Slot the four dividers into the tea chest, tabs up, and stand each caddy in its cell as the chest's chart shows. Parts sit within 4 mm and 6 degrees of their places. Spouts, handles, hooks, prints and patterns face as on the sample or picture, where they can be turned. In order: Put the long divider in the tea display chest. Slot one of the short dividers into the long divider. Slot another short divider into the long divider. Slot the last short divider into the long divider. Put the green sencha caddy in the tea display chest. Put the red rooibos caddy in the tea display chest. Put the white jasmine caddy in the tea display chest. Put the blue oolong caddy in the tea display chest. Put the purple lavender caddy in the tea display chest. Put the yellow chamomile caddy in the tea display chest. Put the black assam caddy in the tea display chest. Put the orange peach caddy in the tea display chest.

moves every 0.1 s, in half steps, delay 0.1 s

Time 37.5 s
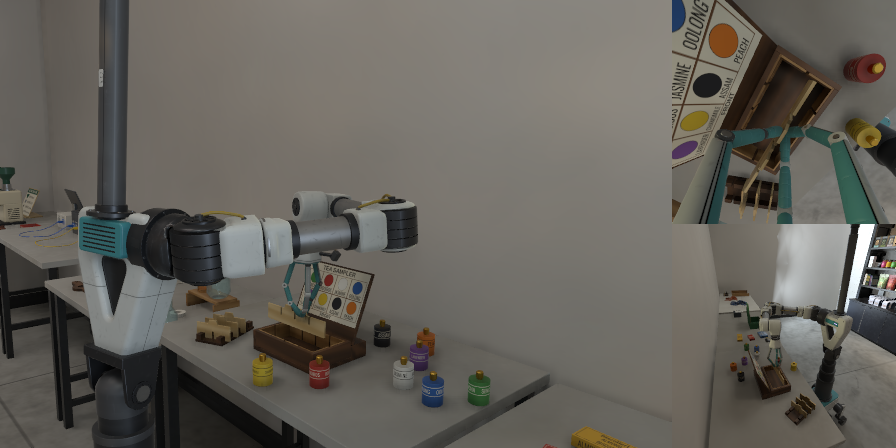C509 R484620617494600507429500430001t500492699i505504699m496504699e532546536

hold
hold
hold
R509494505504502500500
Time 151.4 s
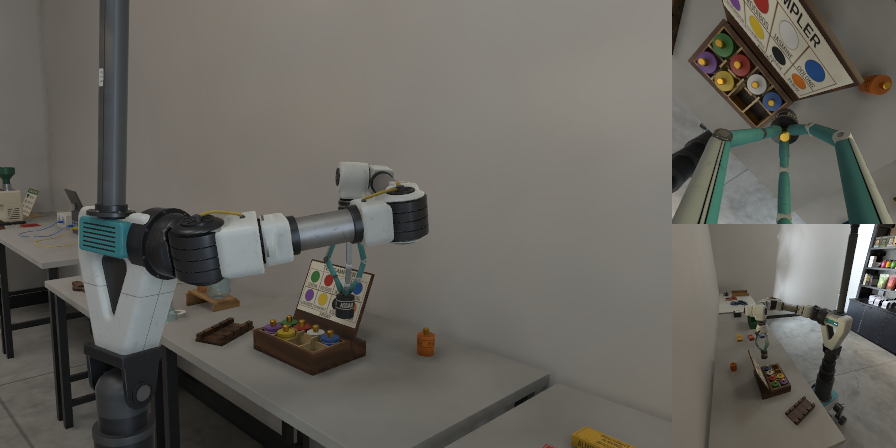C509 R509601607496600496590502456011t500490699i510506699m488507699e535538524

R382530519e485506550
R389532520t500514495i480489491m520487491e482506554
R407534517
R429536513
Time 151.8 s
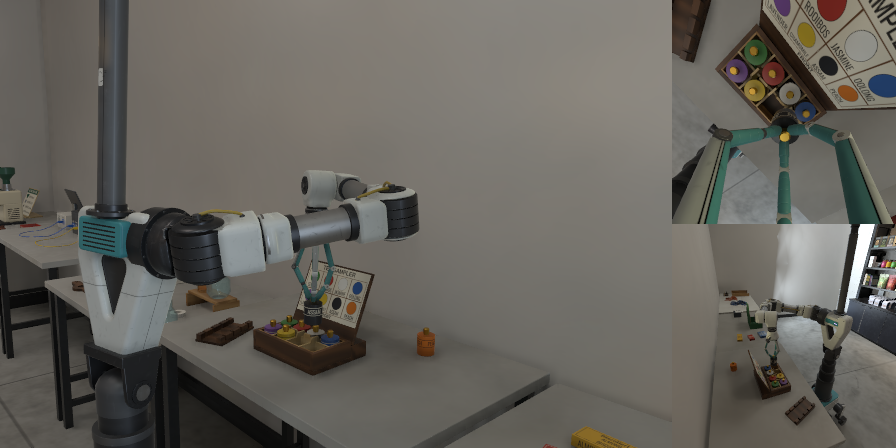C509 R489607611497600496589501455011t500490699i510506699m488507699e532539534

R458536508
R479536503
R493524499
hold
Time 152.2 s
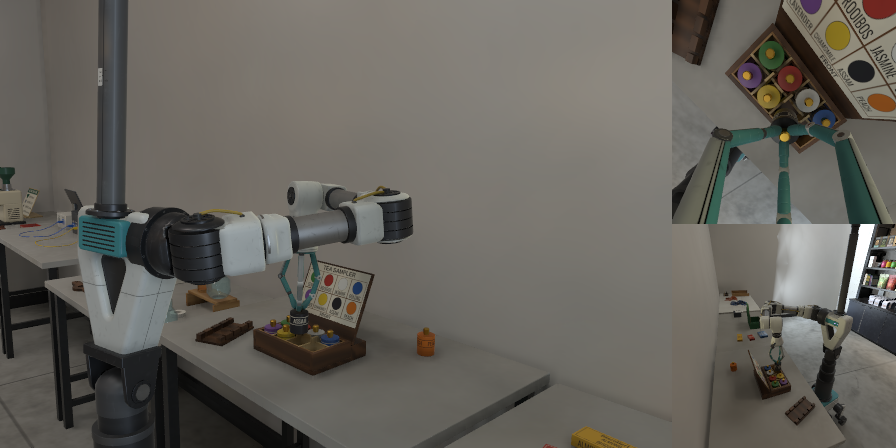C509 R481614613496600496589502455011t500490699i510507699m488507699e530542540

hold
hold
R499500503
R501506502
R501514502
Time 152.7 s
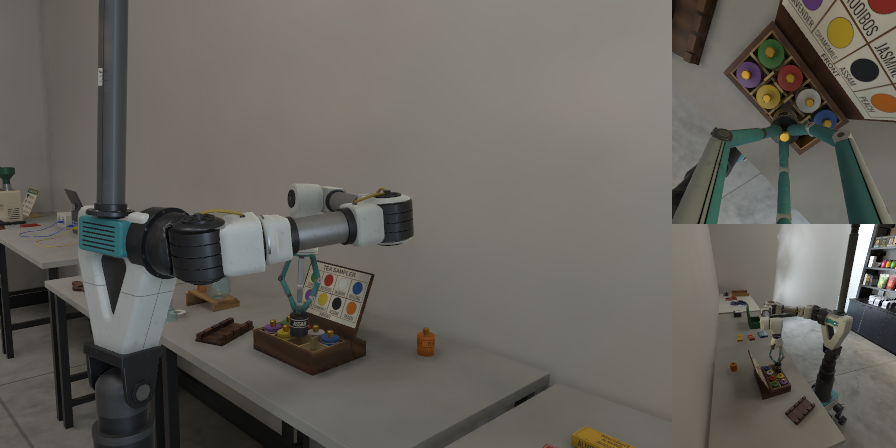C509 R482615612496600496589502455011t500490699i510507699m488507699e530543540

R498520501
R498528501
R497534499
R497538499m521488490
